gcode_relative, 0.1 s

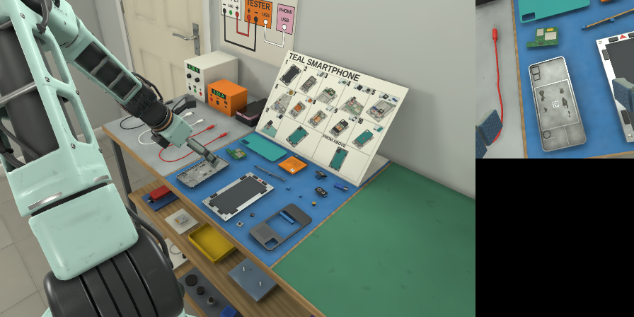R 588 138 97, 51 -25 -82, -48 -88 -3, 138. Base. Camera -120 -171 647, 77 21 -60, 26 -96 0

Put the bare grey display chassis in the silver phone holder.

G91 G1 X2.4 Y1.4 Z-4.9 A-0.8 B-0.5 C-0.2 S138.0
